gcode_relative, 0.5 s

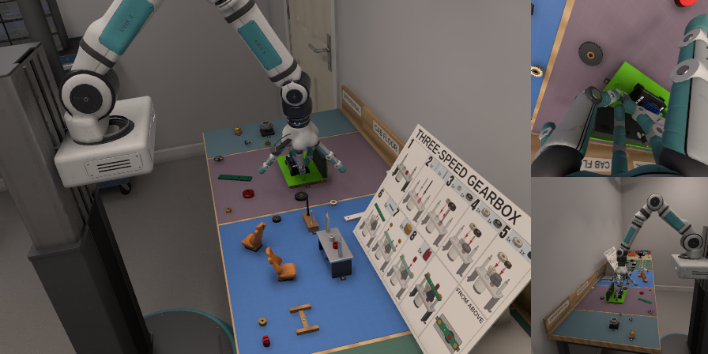R 549 41 65, 5 18 -98, 31 93 19, 11, tips 0 -14 146, 112 -36 130, 8 11 147, -8 11 146, -112 -36 130. Base. Camera 313 -1048 709, 10 85 -52, 98 -18 -11

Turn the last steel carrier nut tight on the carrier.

G91 G1 X-0.1 Y0.7 Z-7.5 A-3.7 B-5.8 C36.3 S0.0
M100 (thumb) 0.0 5.1 0.0
M100 (middle) -3.6 -3.5 0.0
M100 (ring) 2.0 -4.2 0.0
